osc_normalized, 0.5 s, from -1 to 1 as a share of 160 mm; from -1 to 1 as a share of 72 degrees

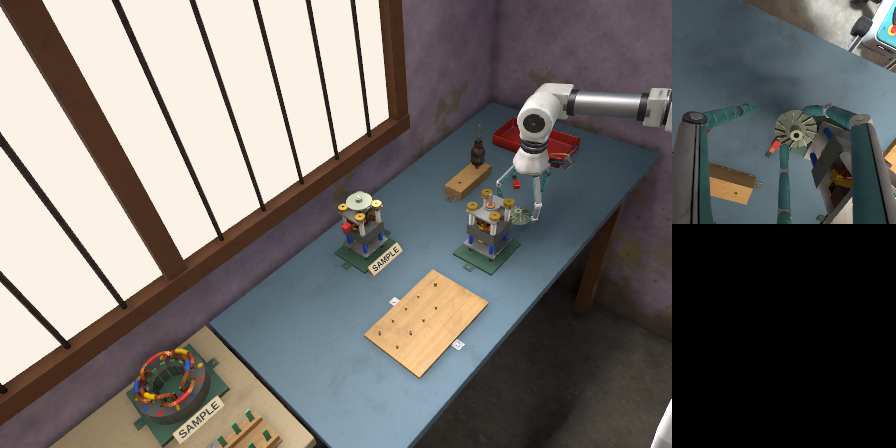R 535 -440 75, 0 0 -100, 15 99 0, 78, tips 0 -52 200, 35 21 200, -37 22 200. Base. Camera 95 497 1004, 59 -43 -68, -69 -71 -15

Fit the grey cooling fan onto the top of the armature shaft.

[-0.021, 0.112, 0.603, 0.002, -0.004, 0.014, 0.27, 0.000, 0.000, 0.000, 0.000, 0.000, 0.000, 0.000, 0.000, 0.000, 0.000, 0.000, 0.000]
